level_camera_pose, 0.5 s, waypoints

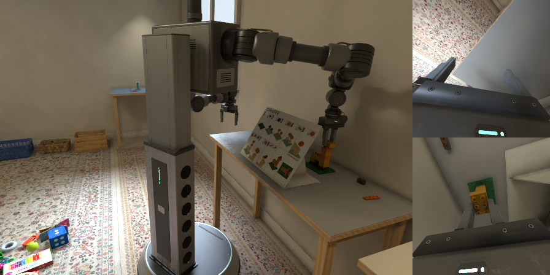R 579 400 1146, 0 100 0, -95 0 -31, 30. L 159 463 1722, 0 100 0, 75 0 -66, 110. Base. Camera 551, 0 32 95, 100 -1 0
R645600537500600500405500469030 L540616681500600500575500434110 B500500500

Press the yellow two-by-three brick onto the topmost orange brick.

R645602537500600500405500468000 L540616680
